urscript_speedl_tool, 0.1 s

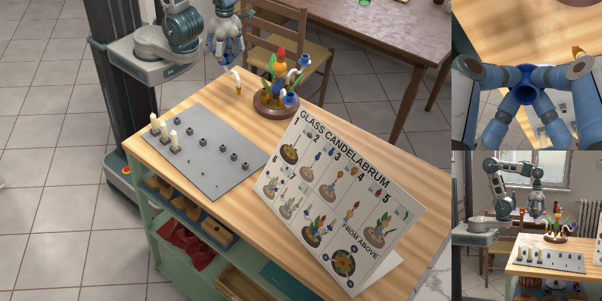R -6 844 1247, 0 100 0, -31 0 -95, 21, tips 0 -21 155, 19 0 155, 0 20 155, -21 0 156. Base. Camera 1042, 0 72 69, 100 0 0

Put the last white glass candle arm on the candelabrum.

speedl(in_tool([0.107, -0.066, -0.013, 0.00, 0.03, -1.16]), a=5)
rq_move(245)
set_thumb([0.000, 0.000, 0.000])
set_index([0.000, 0.000, 0.000])
set_middle([0.000, 0.000, 0.000])
set_ring([0.000, 0.000, 0.000])
set_base([0.000, 0.000, 0.00])
